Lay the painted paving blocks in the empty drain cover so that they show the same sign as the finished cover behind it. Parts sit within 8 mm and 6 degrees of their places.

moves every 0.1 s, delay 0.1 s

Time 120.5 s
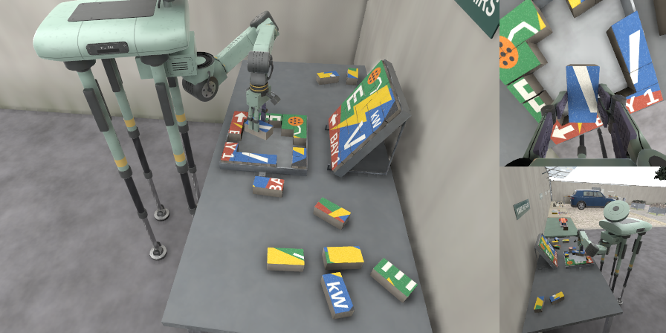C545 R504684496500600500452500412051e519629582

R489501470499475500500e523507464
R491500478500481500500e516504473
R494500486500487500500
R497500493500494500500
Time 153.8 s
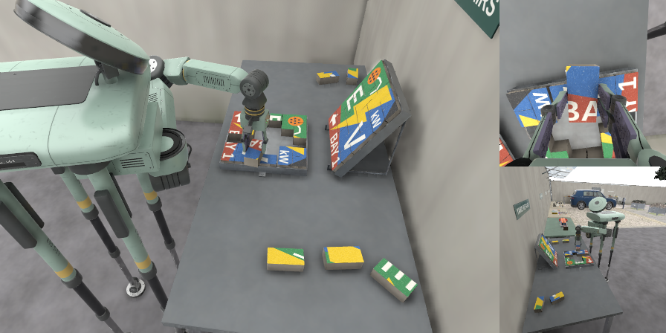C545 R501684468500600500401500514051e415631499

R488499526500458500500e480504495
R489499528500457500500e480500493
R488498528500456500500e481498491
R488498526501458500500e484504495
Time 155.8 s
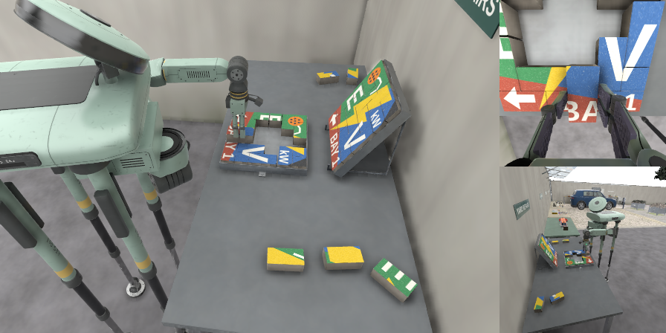C545 R489690496500600500487500401051e398634494

R498516500
R497511500
R497505500
R498501500
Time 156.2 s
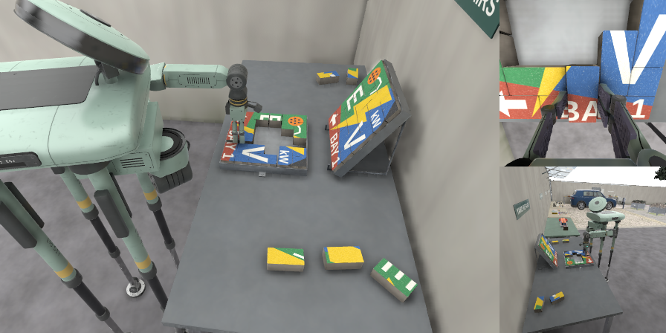C545 R488696497500600500487500401051e397637494

hold
hold
hold
R500500500500500500510
hold
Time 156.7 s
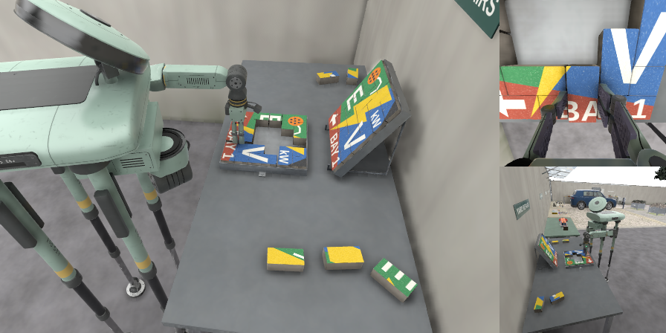C545 R488696497500600500487500401054e397637494

hold
hold
R500497500
R500492500
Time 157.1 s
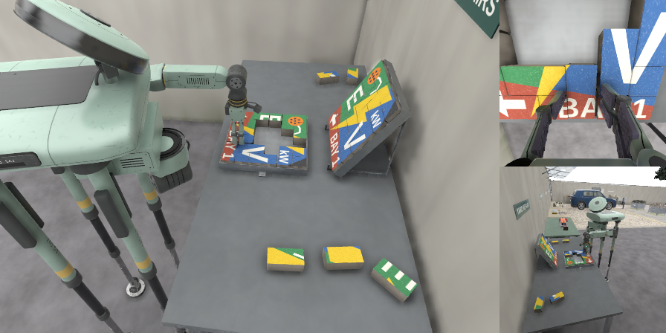C545 R488696497500600500487500401061e397637494

R502487496
R507482491500501500500
R516483480500503500500
R526489467500505500500
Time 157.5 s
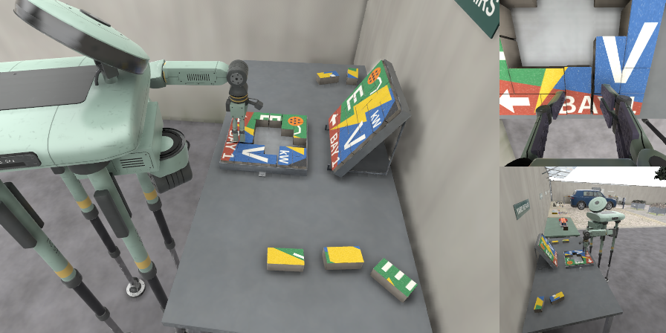C545 R492689491500600500484500401061e400633494

R534496456500507500500e540499517
R539499451500508500500e550505521
R540500449499508500500
R540500448500507500500e561498513
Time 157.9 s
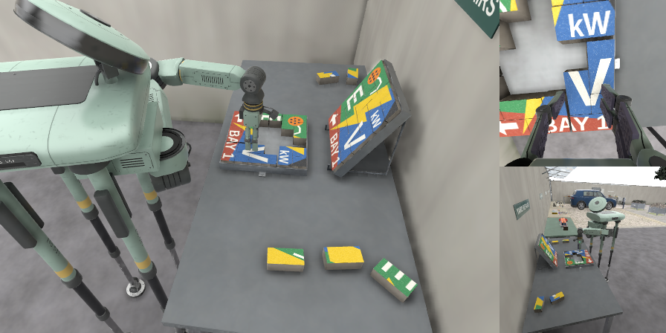C545 R505688473500600500475500403061e420632501

R540500449500507500500e564504511
R541500448499508499500e567502505
R540500449499508499500e565495496
R540500448500508499500e570504494
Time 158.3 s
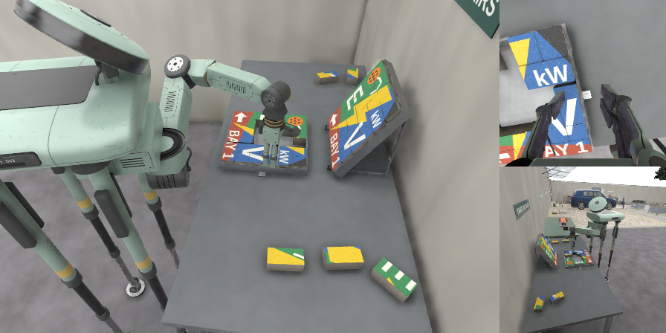C545 R523688448500600501463500407061e447631502

R540500449500508500500e570510490
R540501449499508500500
R540500449499507499500
R540499449500507499500
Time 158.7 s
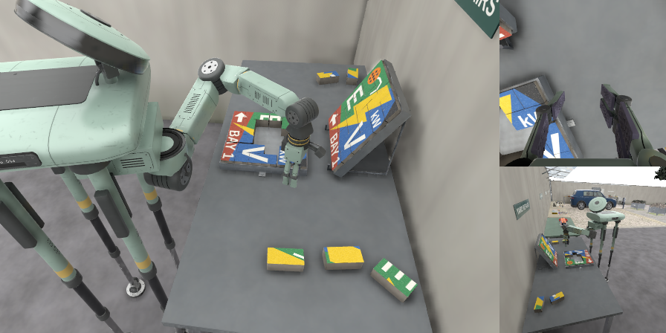C545 R538688429499600500454500411061e475633494

R540500450500508499500
R541500449500508499500
R540500450499508499500
R540499449499508499500
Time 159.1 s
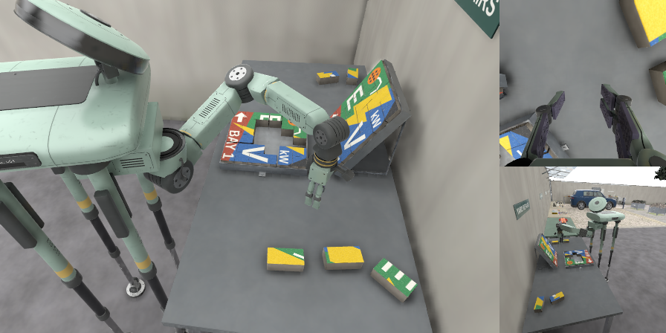C545 R554688407499600500444500417061e498632478

R541500449500508499500
R542500449500508499500
R541500450499508498500
R541499449499508498500
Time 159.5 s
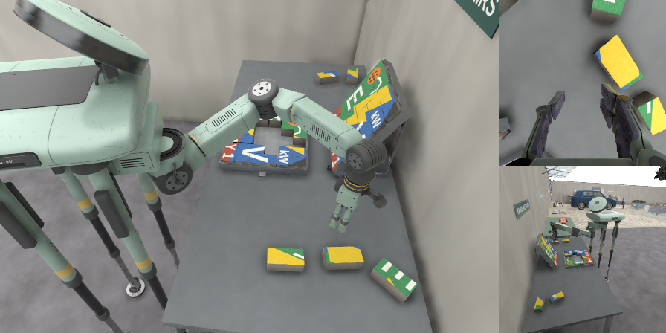C545 R570688385499600500435499424061e514634456

R540500451500507499500
R541500450500507499500
R539501453500507499500
R534502460500507498500
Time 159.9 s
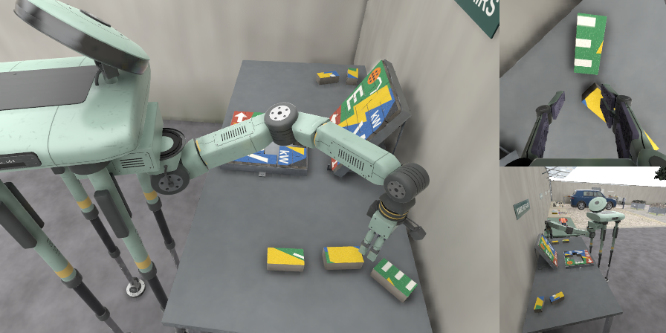C545 R585688364498600501428499431061e524638429

R528503468499506498500
R520503477500504498500
R513502487500502499500
R509501494
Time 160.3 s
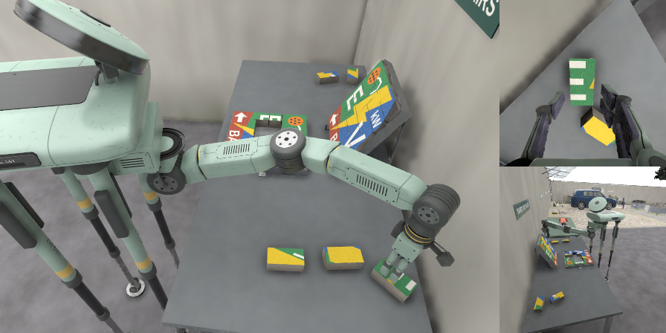C545 R593689353499600500424500436061e525642410

R506500499
hold
hold
hold
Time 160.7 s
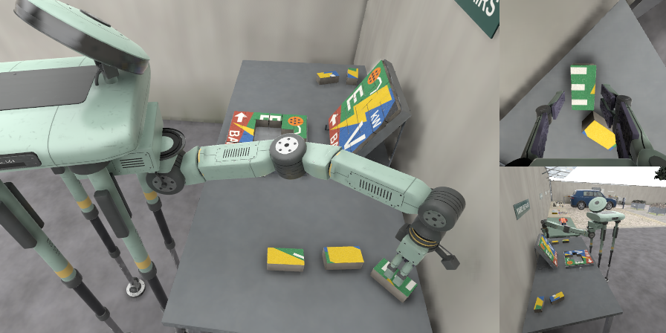C545 R595690352500600500423500436061e525642408

R497504503
R493509505
R493517506
R496521504500501500500
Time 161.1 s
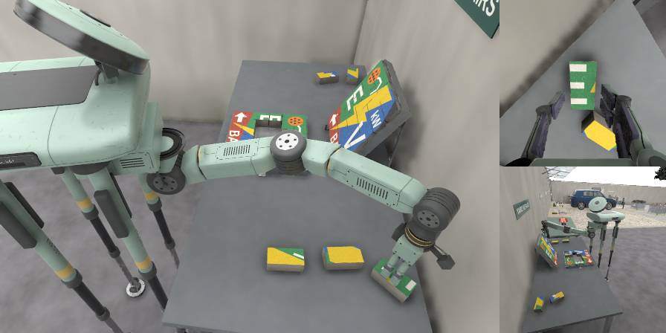C545 R593693354500600500424500436061e525643413

R498520502
R499513500
R500506500
hold
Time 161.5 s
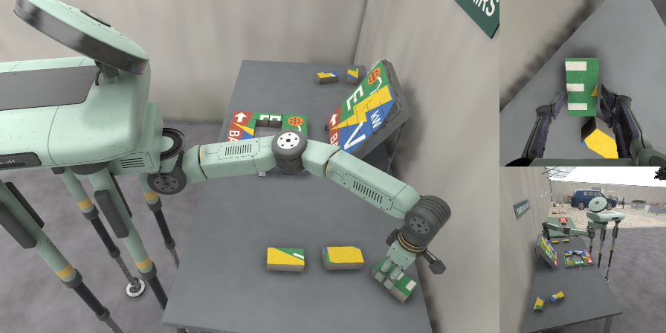C545 R592699354500600500423500436061e526645416

hold
hold
R500500500500500500482
hold
hold
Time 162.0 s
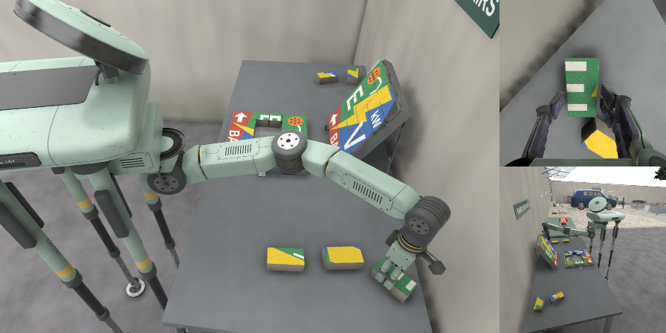C545 R592699354500600500423500436052e526646416

hold
hold
hold
R500497500
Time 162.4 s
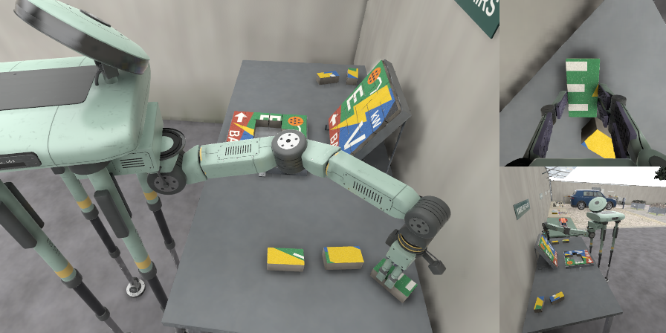C545 R592699354500600500423500436051e526646416

R500492500
R500482500
R500472500
R497467503499499499500
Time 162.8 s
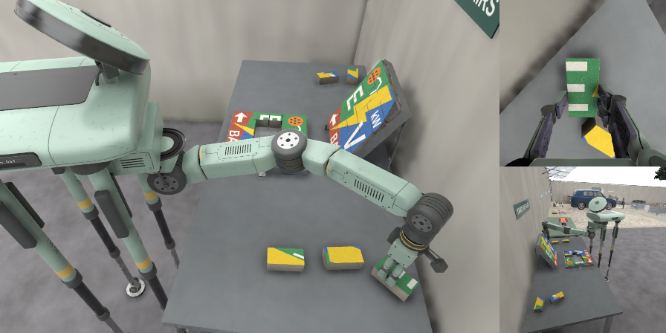C545 R592693355500600500423500436051e526643414

R493469509500498500500
R485476522500497500500e494481529
R476487535500495500500e491482552
R468494547500493500500e486485567
